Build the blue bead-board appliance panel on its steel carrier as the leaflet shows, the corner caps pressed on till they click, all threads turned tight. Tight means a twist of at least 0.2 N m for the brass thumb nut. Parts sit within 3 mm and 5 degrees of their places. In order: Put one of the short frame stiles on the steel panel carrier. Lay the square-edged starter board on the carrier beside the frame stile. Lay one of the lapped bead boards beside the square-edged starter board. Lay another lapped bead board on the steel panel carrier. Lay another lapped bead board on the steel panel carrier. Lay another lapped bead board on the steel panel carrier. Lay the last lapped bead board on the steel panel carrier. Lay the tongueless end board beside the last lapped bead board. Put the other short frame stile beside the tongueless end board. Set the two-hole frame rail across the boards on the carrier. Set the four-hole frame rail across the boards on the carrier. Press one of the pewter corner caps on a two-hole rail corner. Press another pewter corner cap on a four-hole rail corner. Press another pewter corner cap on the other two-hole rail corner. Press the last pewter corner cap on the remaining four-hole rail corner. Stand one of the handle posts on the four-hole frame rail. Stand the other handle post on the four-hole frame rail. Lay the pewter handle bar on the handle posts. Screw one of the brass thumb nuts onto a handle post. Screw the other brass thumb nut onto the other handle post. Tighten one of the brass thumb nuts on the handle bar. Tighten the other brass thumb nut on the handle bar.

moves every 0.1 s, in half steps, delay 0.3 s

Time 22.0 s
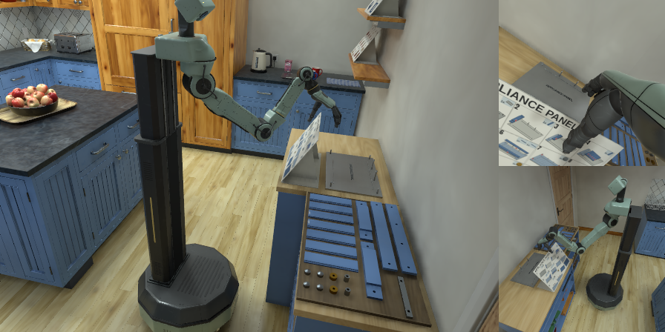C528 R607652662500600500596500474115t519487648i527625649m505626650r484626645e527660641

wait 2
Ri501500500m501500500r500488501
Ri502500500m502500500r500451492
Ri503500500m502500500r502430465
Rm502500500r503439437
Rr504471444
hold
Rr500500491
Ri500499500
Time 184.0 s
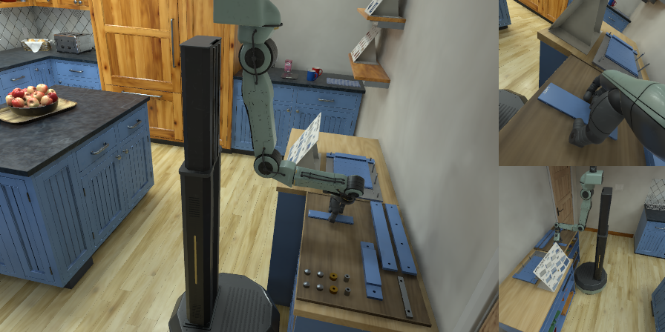C528 R605723553484599496521508598030t522522629i522590631m508552589r487548580e530654544

Rt500502499i500499499
Rt500505499i500495499
hold
Ri501495500
Rt500501500i500499500
Rt501504499i501496499m500500498r500500498
Rt501508498i501493497m500500496r500500496
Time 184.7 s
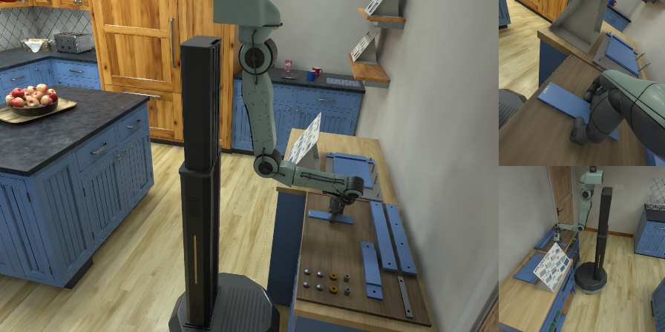C528 R606724553485599496521508597026t522525628i522587630m508552589r487548580e530654544

hold
Rt501509498i501492498m500500496r500500496
Rm500500496r500500497
Rm500500496r500500497
Rm500500496r500501497
hold
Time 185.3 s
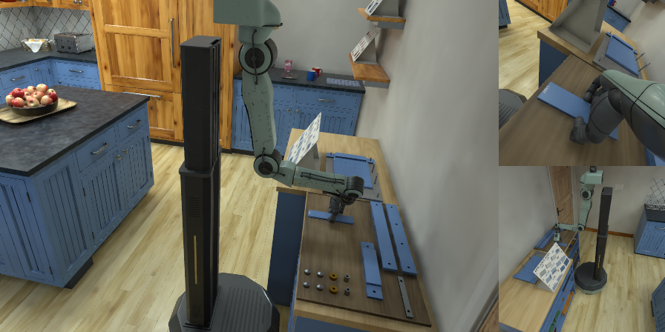C528 R606723553485599496521508597025t522525629i522586630m508552584r487549575e530654544

R502498502m500500496r500501497
R509478505
R522458511m500501497r500501497
R550460522
R579472534
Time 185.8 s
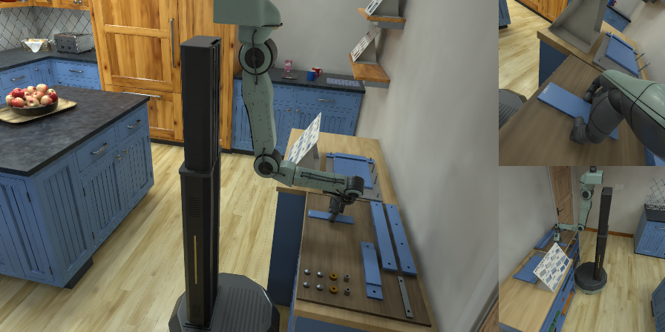C528 R606723553484599496521508597025t522526629i522586630m508552578r487550571e530654544

R594486541m500501499r500501499
R597494547
R589498558
R579498570
R560498583
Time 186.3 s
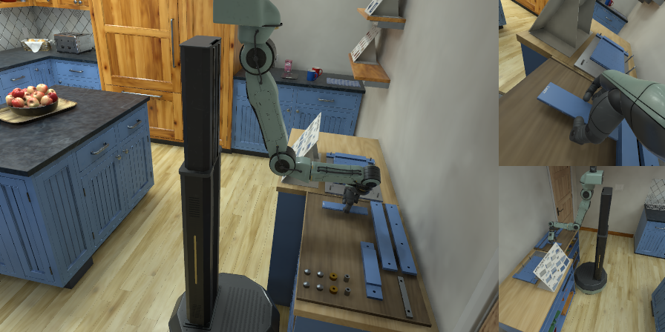C528 R624715561484599495521508598025t522525629i522586630m508554576r487551568e545651544

R546498596
R529500603
R515502605502502498500
R509506602
R509510594
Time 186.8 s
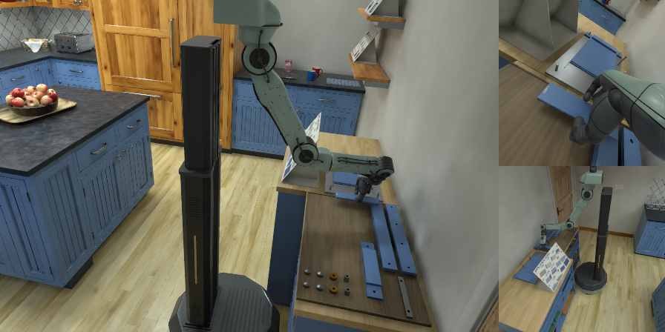C528 R642715584484599495520508598025t522525629i522586630m508554576r487551568e565642550

R510518571
R512522547
R508516523
hold
hold
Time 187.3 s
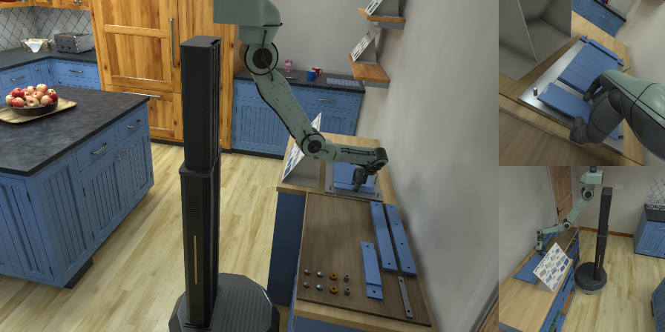C528 R645718608484599495521508597025t522525629i522586630m508554576r487551568e572637561

hold
R500504500502500498500
R502508500501500496500
R502510500
R502508500500500498500
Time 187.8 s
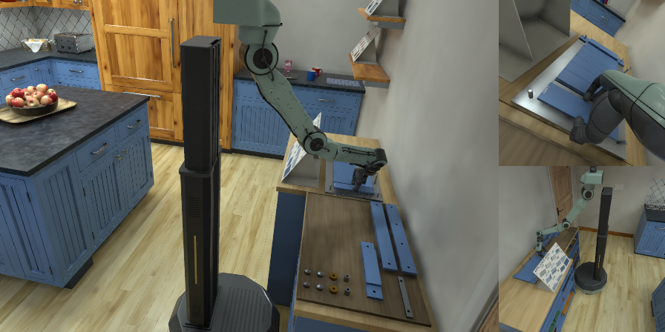C528 R646719610485599496521507597025t522525629i522586630m508554576r487551568e574635562

R498506500
R494504501
R496504501500500502500
R498504500501500506500
hold
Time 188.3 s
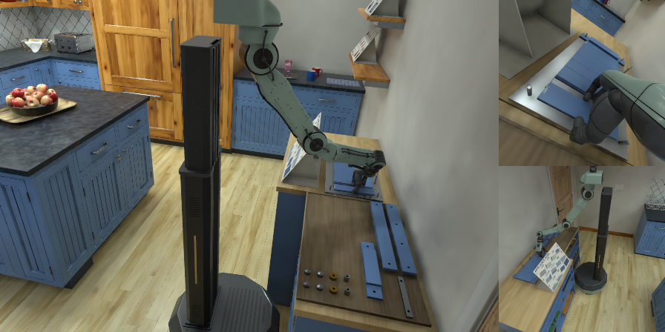C528 R646722610486599496521507597025t522525629i522586630m508554576r487551568e573635562

hold
hold
R498500500502500500500t501507497i501495499
R498500500504500497500t500502499i500498500
R498500500505500495500t500499500i500501500
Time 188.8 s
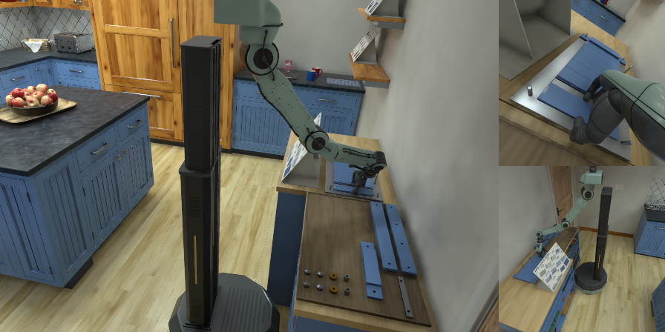C528 R646722610484599497521507597025t522526629i522586630m508554576r487551568e575634563

R498498502509500494500
R499496506513500492500t500498500
R503496508515500491500t500498500i500501500
R504498510517500491500t500498500i500502500
R504496513516502489500
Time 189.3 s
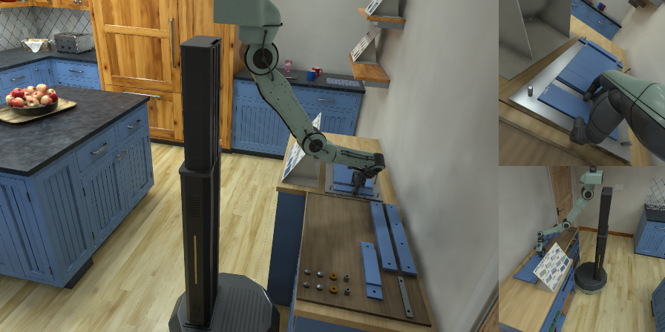C528 R646722611488599502521500598027t522525629i522587630m508554576r487551568e573636561

R503498518513502492500m500500501r500500501
R503498518509500494500
R505498515
R504500512
R503500508
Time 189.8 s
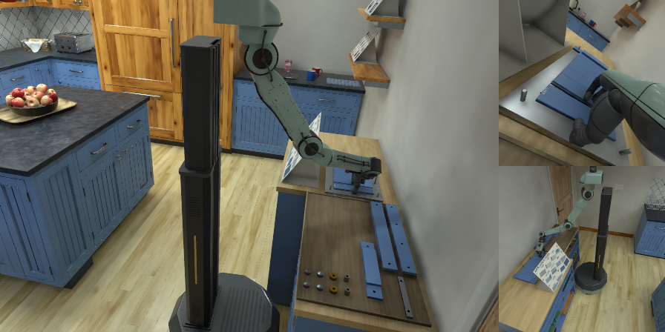C528 R647721615496599516522486597030t522522629i522589630m508554576r487551568e569639559

R501500504m500499501r500499501
hold
hold
R500498498
R499496494
Rm500500504r500499503
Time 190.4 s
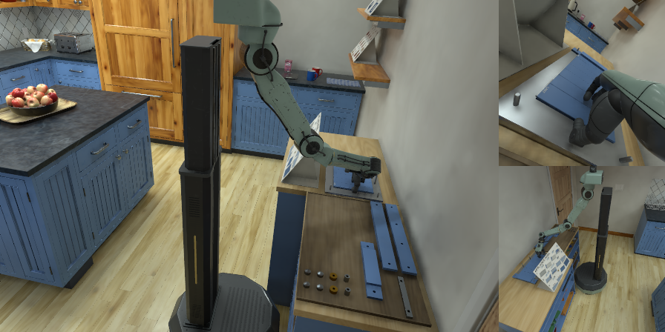C528 R648721617497599517521484596030t522522629i522589630m508553577r487551569e570638560

Rm500500507r500499506
Rt500501499m500499508r500499507
Rm500500507r500499506
Rm500500505r500499504
R504498497r500499503
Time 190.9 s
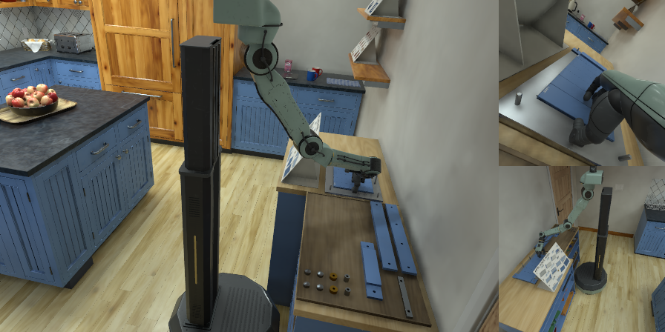C528 R648720616497599517521484596029t522522629i522589630m508553581r487549572e570638560

R507498493m500500502
R505500495r500500501
R502504502
R501504506
R501500508
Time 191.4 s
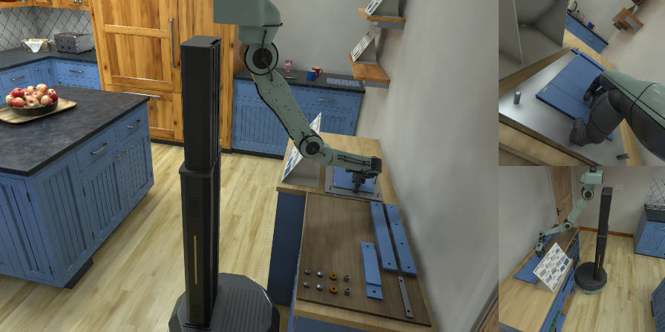C528 R649720616497599517521484596028t522523628i522589630m508553589r487548579e570638560

R501500506
R501500504
hold
hold
R500498498
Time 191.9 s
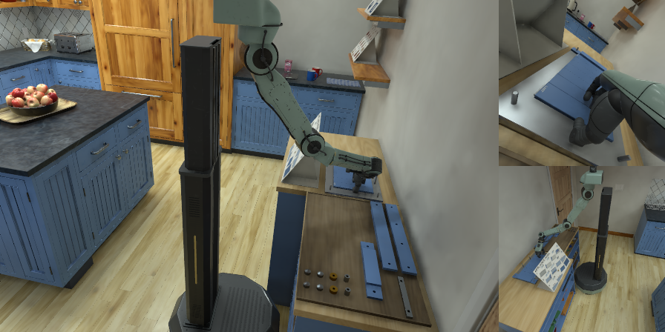C528 R649721617497599517521484596029t522523629i522589630m508553589r487548580e572637561

R499496494
R499496494
hold
hold
hold
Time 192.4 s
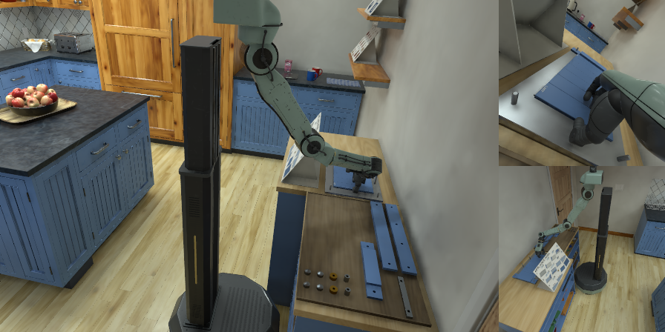C528 R649720617497599517521484596028t522523629i522589630m508553589r487548580e571637560

R500480498
R499456494
R496438488
R495430483
R495436470
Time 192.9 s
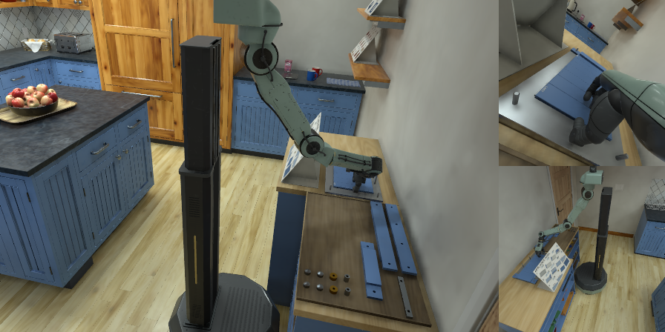C528 R649718616497599517521484596028t522523628i522589630m508553589r487548580e570638560

R495448458
R495470456
R493490461500498502500
R496500476
R499500492
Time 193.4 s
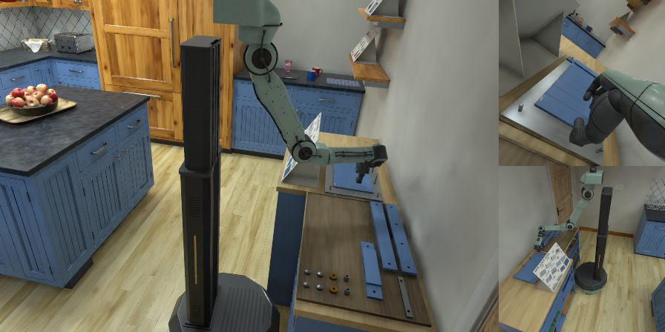C528 R648701609497599517521484596028t522523628i522589630m508553589r487548580e563643556

hold
hold
Ri500501500
Rt501498504i500505506m499500505
Rt501489515i501516516m498502524
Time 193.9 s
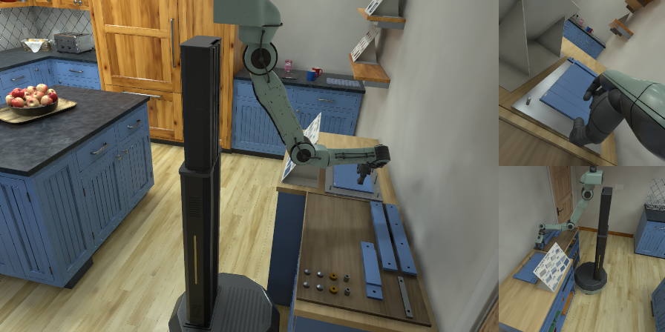C528 R647700604497598517521484597028t522523628i522589630m508553589r487548580e562643554

Rt501476519i502528518m498526549
Rt499469514i505529511m500564553
Rt500476505i506515504m502562535
Rt497488500i506507500m502546511
Rt498495499i504502500m501521500
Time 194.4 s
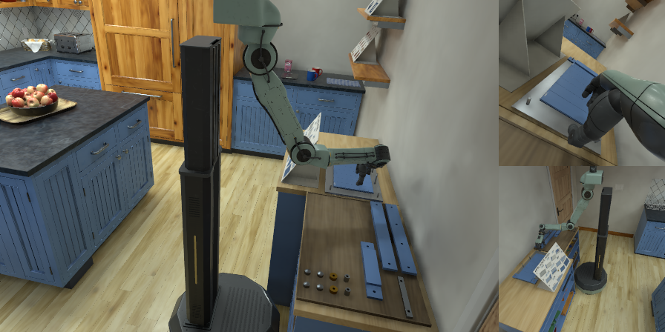C528 R647700604496599517521484597063t523507646i523613649m506563628r487548580e562643554

hold
Rt499498500
hold
R499500494500502500500t500507501i500498501m500498500
R495502472500508500500t500511501i500495501m500494500
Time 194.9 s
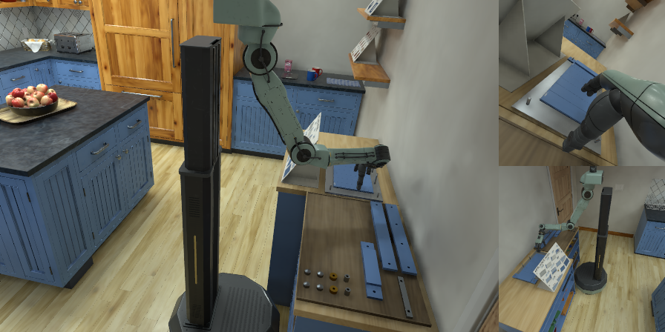C528 R647700604496598517521484597115t520488647i530625649m508625650r487548580e562643554

R491504445500516500500t500513501i500492501m500491500
R487504421498524500500i500490500m500489500
R482506406498530500500t500507500i500490499m500489500
R482506404498532500500t500503499i500490500m500489500
R484506405496534501500t500502498i500490500m500489500
